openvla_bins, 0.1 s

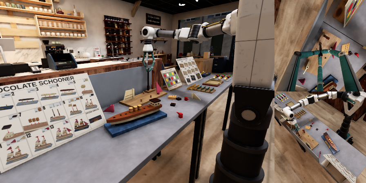R 89 -175 1140, 3 95 30, 71 19 -67, 4, tips 0 -7 199, 9 5 199, -8 4 199. Base. Camera 386, -3 -95 -30

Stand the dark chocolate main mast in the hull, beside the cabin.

127 121 126 128 128 128 0 128 128 128 128 128 128 128 128 128 128 128 128
